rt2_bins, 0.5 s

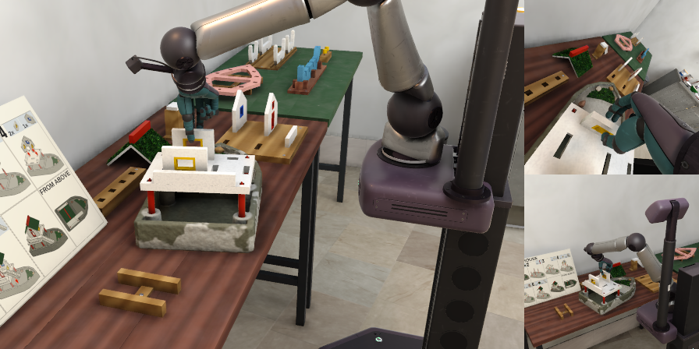R 512 163 196, -2 0 -100, 19 -98 0, 28, tips 15 25 124, 24 68 126, 7 68 125, -10 40 66, -21 39 59. Camera 50 1208 635, 25 -87 -43, -96 -29 1

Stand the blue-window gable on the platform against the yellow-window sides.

0 130 115 157 128 129 137 165 128 126 128 128 130 128 128 130 128 128 128 128 128 128 128
